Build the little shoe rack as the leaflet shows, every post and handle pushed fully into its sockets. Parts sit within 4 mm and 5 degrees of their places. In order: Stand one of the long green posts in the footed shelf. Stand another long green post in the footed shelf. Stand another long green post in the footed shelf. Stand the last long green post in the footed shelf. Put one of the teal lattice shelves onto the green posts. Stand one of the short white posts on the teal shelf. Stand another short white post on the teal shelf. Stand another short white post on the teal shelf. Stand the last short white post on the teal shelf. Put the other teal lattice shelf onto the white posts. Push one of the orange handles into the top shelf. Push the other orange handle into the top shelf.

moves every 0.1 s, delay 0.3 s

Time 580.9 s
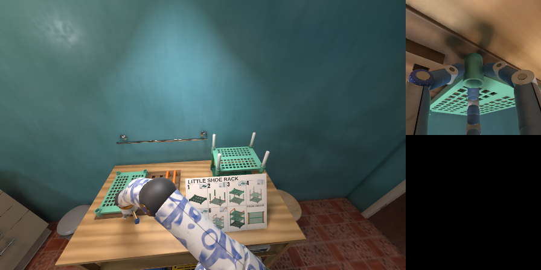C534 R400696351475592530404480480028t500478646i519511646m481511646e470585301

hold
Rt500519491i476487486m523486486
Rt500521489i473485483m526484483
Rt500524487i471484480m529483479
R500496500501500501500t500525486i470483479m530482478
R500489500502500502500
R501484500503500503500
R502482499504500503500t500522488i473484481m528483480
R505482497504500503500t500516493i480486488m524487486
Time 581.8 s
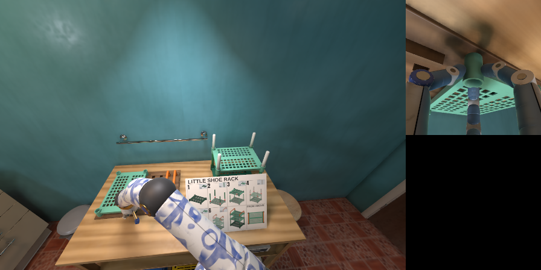C534 R400695351474592531404480480024t500480645i517510645m483511646e470584300

R510480495503501502500t500517492i480485487m527487483
R517478494501503501500t500520490i477483485m530485480
R522475492500504500500t500522488i474482482m533483476
R526470490501504500500t500524487i473481480m534482474
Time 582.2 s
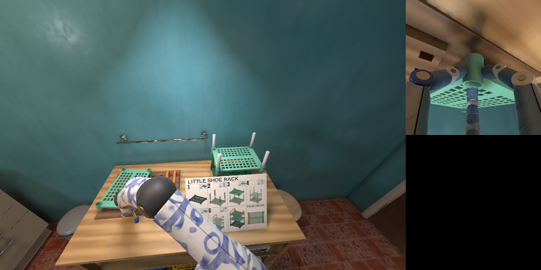C534 R402688350471589535405477479024t500481645i516512645m481510647e472576296

R530465488501505500500
R533462486500507500500t500523487
R534460487500508500500
R534459488500509500500
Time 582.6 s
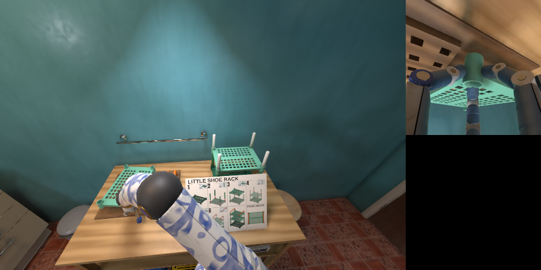C534 R412676346473589537404477484024t500481645i516511645m481510647e480563289

R533458489501509499500
R533457491501510499500
R532457493500512500500i473480481m535483474
R532457496500513500500
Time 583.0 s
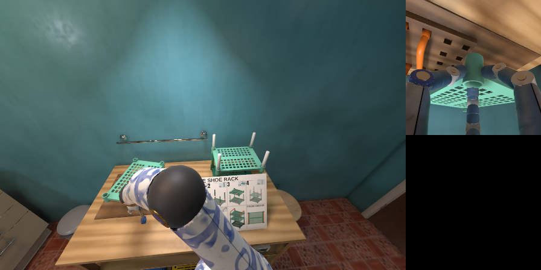C534 R426659340477589539403476495024t500481645i516511645m481510647e494549279

R533456498500514499500
R533457502501514499500
R533458506501515499500
R533459511501517499500
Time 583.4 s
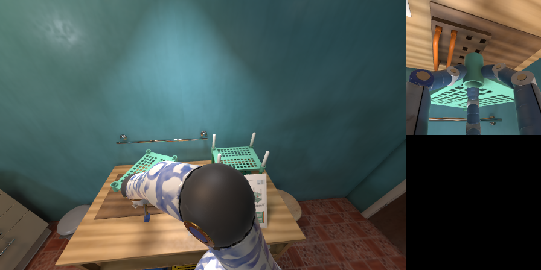C534 R440641338484589542404477512024t500481645i516511645m482511647e509541271

R534460515500518499500
R535463520500518500500
R535467524501518500500
R536471528501519499500
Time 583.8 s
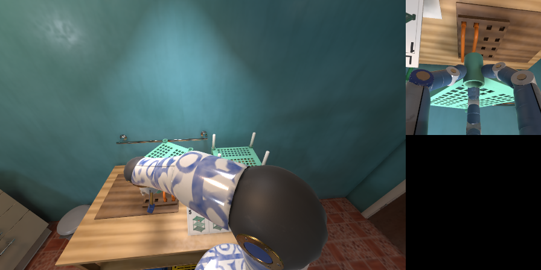C534 R455624341494589545409477533024t500481645i517511645m482511647e521538268

R537475530501519498500
R539480532501519499500
R540484533502519499500
R541488534502519499500
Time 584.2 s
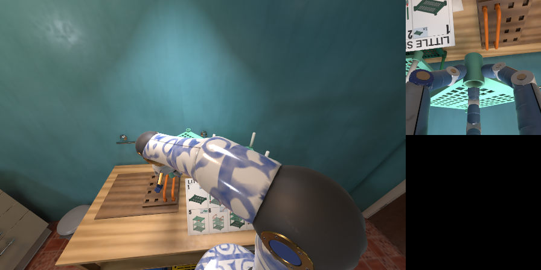C534 R470610351506590544421477557024t500481645i517511645m482511647e524538268

R541492534501519499500
R542496532501518499500
R544499530501518499500t500522488m534482473e488505514
R544502528502517499500
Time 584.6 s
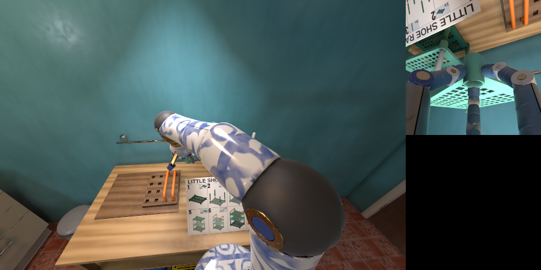C534 R488604365518590541439478576024t500481645i517511645m483511647e521539273

R540504524502516499500
R537506519501515499500
R532506515501512499500
R525505511502509499500
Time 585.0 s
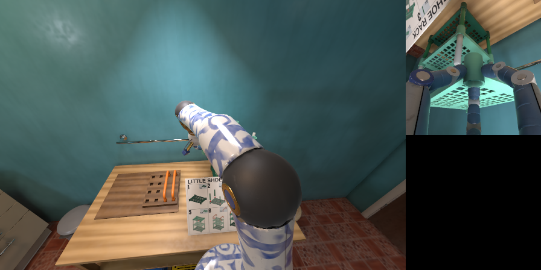C534 R507605377528590534461478589024t500481645i517511645m483511647e517541280

R519504507501507499500
R512502504501505499500
R505501502
hold
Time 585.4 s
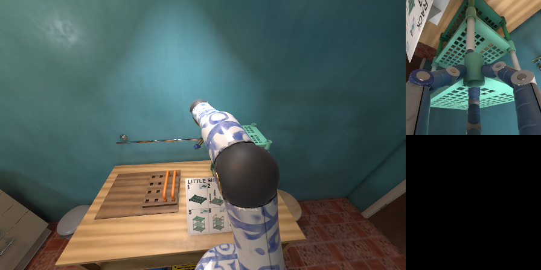C534 R520607383534589529477478595024t500481645i517510645m483511647e515543285

R500499500501500498500
R500499500t500522489i471482480m533481473
hold
R500501500501499499500
